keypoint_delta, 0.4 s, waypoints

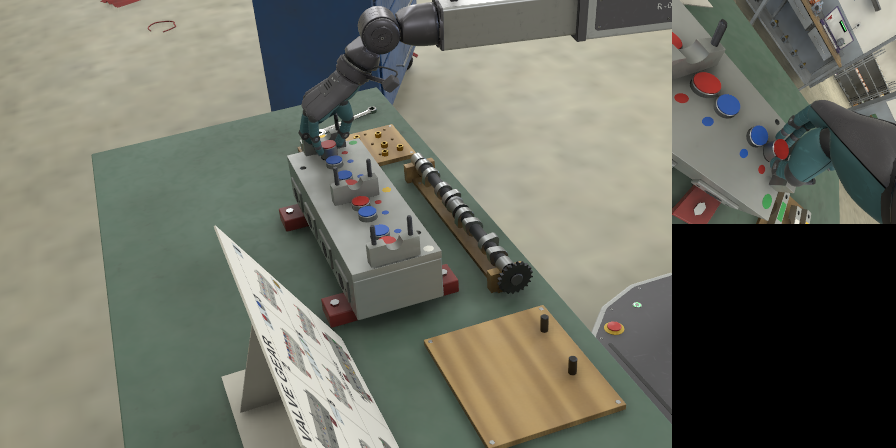R -99 733 1386, -6 98 18, -94 0 -34, 24, tips 14 28 122, 24 68 123, 6 66 123, -8 28 64, -17 31 57. Base. Camera 850, -6 55 83, 99 12 0

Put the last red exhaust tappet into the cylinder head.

R500511500485500496513500506t501513497i499494498m500493497r500500499l501501501 B500499500
